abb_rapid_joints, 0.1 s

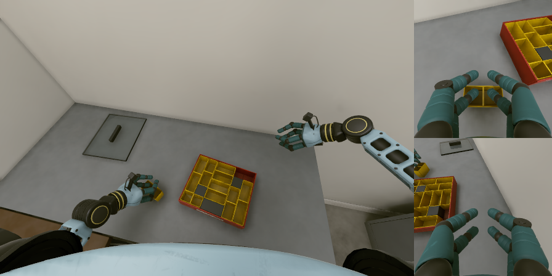R joints 21 65 -34 92 110 -54 22, 501 -271 182, 31 68 -67, 91 -42 0, 15, tips 19 -16 131, 19 16 131, -19 16 131, -19 -16 131. L joints -51 30 5 128 46 -32 58, 324 231 81, 61 -38 -69, -52 -85 0, 14, tips 19 15 131, 19 -15 131, -19 -15 131, -19 15 131. Torso joints 879. Base. Head 3 56. Camera 123 3 708, 56 3 -83, 5 -100 0
T_ROB_R: MoveAbsJ [20.8,64.9,-34.4,92.1,110.2,-53.5,22.3], vmax, fine, tool0;
T_ROB_R: g_MoveTo 15.5;
T_ROB_R: Set_thumb [18.6,-15.9,131.1];
T_ROB_R: Set_index [18.6,15.8,131.3];
T_ROB_R: Set_middle [-18.6,16.3,131.0];
T_ROB_R: Set_ring [-18.6,-16.2,131.0];
T_ROB_L: MoveAbsJ [-50.6,30.3,5.2,127.5,46.4,-32.4,58.5], vmax, fine, tool0;
T_ROB_L: g_MoveTo 14.0;
T_ROB_L: Set_thumb [18.6,14.9,131.2];
T_ROB_L: Set_index [18.6,-15.3,131.1];
T_ROB_L: Set_middle [-18.6,-15.3,130.7];
T_ROB_L: Set_ring [-18.6,15.4,131.2];
Set_torso [879.2];
Set_base [0.0,0.0,0.0];
Set_head [3.0,55.6];

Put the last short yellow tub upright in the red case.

T_ROB_R: g_MoveTo 15.3;
T_ROB_R: Set_thumb [18.6,-15.7,131.4];
T_ROB_R: Set_index [18.6,15.9,131.3];
T_ROB_R: Set_middle [-18.6,16.0,131.2];
T_ROB_R: Set_ring [-18.6,-16.0,131.2];
T_ROB_L: MoveAbsJ [-48.9,30.6,3.0,123.6,47.3,-29.9,56.6], vmax, fine, tool0;
T_ROB_L: g_MoveTo 4.6;
T_ROB_L: Set_thumb [18.6,10.6,131.1];
T_ROB_L: Set_index [18.6,-10.9,131.1];
T_ROB_L: Set_middle [-18.6,-11.8,130.7];
T_ROB_L: Set_ring [-18.6,11.0,131.2];
Set_base [-0.1,0.0,0.0];
Set_head [2.9,55.5];
